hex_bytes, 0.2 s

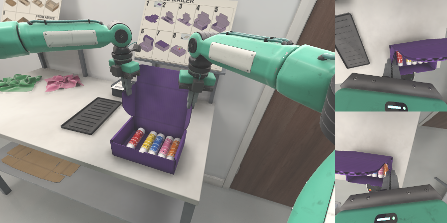R 105 310 519, -4 100 6, 100 4 0, 2. L -134 311 594, 7 100 3, 80 -4 -59, 2. Base. Camera 521, 4 55 83, 100 -7 0

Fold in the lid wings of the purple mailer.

7D377980B76B864ADFFFF7D388480A89C86A51CFFF800800800
